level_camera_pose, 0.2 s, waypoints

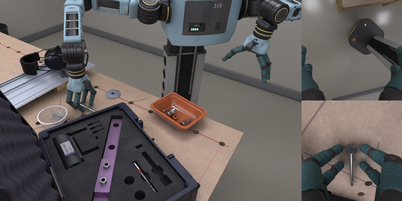R -251 591 746, 0 100 0, 50 0 87, 29, tips 19 -23 131, 19 23 131, -19 23 131, -19 -23 131. L 361 455 802, -16 99 3, -72 -14 68, 112, tips 19 82 121, 19 -82 121, -19 -82 121, -19 82 121. Camera 606, 1 60 80, 100 -2 0
R437648436500600500550500587029t500500500i500500500m500500500r500500500 L590614451484599503428486568112t500500500i500500500m500500500r500500500

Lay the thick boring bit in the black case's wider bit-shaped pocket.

R437648436500600500550501587021t500504500i500495500m500495500r500504500 L590614451484599503428486569112t500501500i500501501m500500499
